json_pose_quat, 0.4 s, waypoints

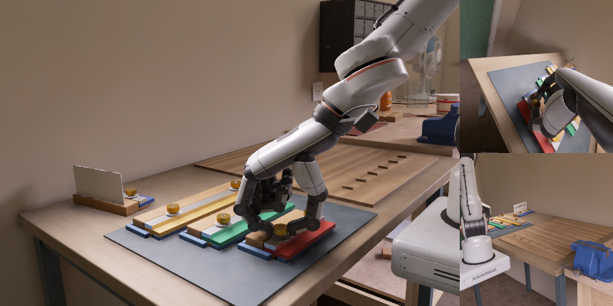R 306 382 34, 0 -1 -100, 87 49 -1, 7, tips 23 45 155, 27 85 157, 9 63 98, -14 58 88, -31 58 79. Camera -38 858 317, 67 -71 -24, -73 -68 -4
{"arm": {"position": [0.306, 0.382, 0.034], "rotation": [0.001, 0.503, 0.864, -0.005], "gripper": 0.007, "thumb": [0.023, 0.045, 0.155], "index": [0.027, 0.085, 0.157], "middle": [0.009, 0.063, 0.098], "ring": [-0.014, 0.058, 0.088], "little": [-0.031, 0.058, 0.079]}}

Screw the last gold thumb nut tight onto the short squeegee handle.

{"arm": {"position": [0.305, 0.383, 0.035], "gripper": 0.015, "thumb": [0.024, 0.040, 0.155], "index": [0.026, 0.091, 0.156], "little": [-0.030, 0.058, 0.079]}}
